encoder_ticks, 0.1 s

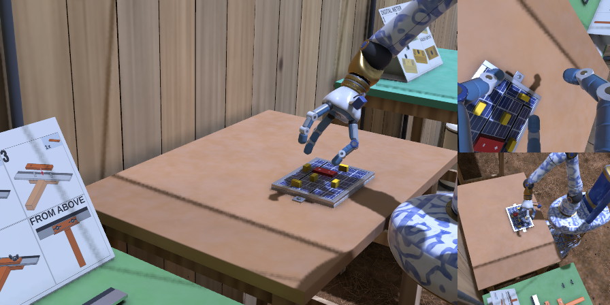R joints 69 23 56 129 32 42 -53, 426 38 118, 17 62 -77, 94 12 31, 84, tips 0 -50 146, 43 25 147, -43 25 147. Torso joints 519. Camera -203 1168 592, 57 -74 -36, -79 -62 2
2831,2313,2683,3511,2414,2528,1443,84,0,-50,146,43,25,147,-43,25,147,519

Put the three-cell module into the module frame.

done
